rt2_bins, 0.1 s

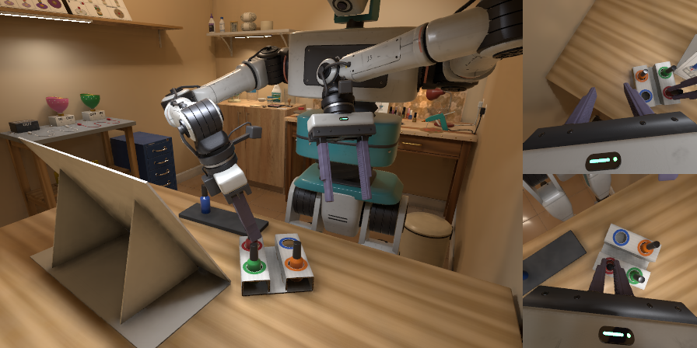R 443 -90 69, -26 23 -94, 67 74 0, 17. L 353 81 154, 40 29 -87, 55 -83 -2, 66. Camera 934 194 413, -83 -44 -35, -47 88 0

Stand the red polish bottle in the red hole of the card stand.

0 128 128 128 128 128 128 199 128 128 128 128 128 128 124
